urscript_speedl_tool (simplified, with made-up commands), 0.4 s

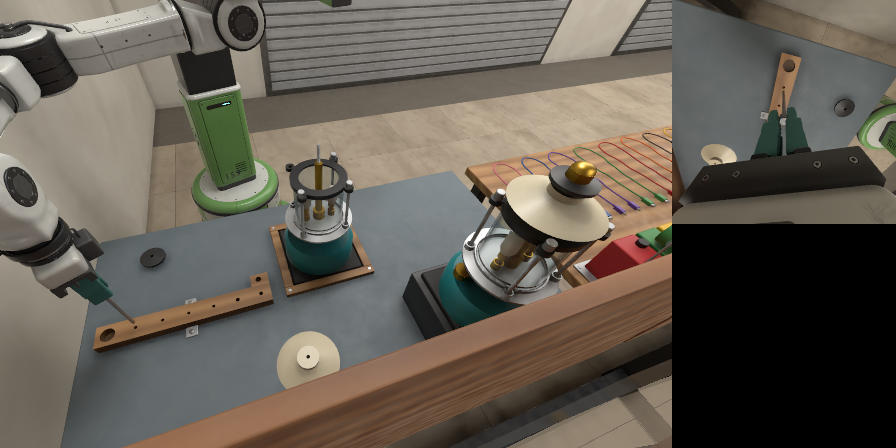R -374 467 257, 0 100 3, -69 -2 72, 12. Base. Camera 637, 3 75 67, 100 -4 0

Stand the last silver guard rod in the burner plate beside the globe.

speedl(in_tool([-0.199, -0.010, -0.154, 0.01, 0.01, 0.00]), a=5)
rq_move(231)
set_base([0.000, 0.000, 0.000])
